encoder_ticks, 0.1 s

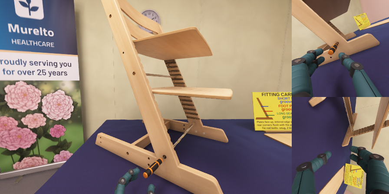R joints 1 91 -13 119 35 -17 51, 485 -388 222, 83 25 -49, 47 15 87, 46, tips 0 -32 145, 12 31 147, -12 32 146. L joints 33 35 -72 96 105 47 0, 479 29 80, 89 -45 2, -39 -80 -45, 37, tips 0 4 152, 12 -51 147, -12 -49 147. Torso joints 484. Base. Head 5 7. Camera 200 9 363, 99 9 -13, 9 -100 0
2054,3088,1895,3402,2444,1859,2631,46,0,-32,145,12,31,147,-12,32,146,2418,2446,1230,3142,3246,2582,2045,37,0,4,152,12,-51,147,-12,-49,147,484,0,0,2048,2109,2131

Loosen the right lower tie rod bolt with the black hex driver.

2057,3086,1890,3401,2444,1859,2629,46,0,-32,145,12,31,147,-12,31,146,2439,2451,1197,3120,3229,2603,1911,36,0,4,151,12,-51,148,-12,-48,147,484,0,0,2048,2108,2131
